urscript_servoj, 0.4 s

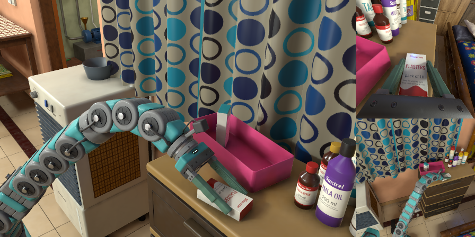R joints 45 14 3 2 -30 24 -158, 434 -682 991, 17 -87 -47, -98 -19 0, 53. Torso joints 197. Camera -5 -1031 1489, 56 67 -48, 77 -64 0
servoj([0.7810, 0.2398, 0.0509, 0.0412, -0.5313, 0.4156, -2.7602])
rq_move(86)
set_torso([0.197])

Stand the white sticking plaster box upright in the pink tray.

servoj([0.7795, 0.2359, 0.0519, 0.0444, -0.5264, 0.4143, -2.7667])
rq_move(95)
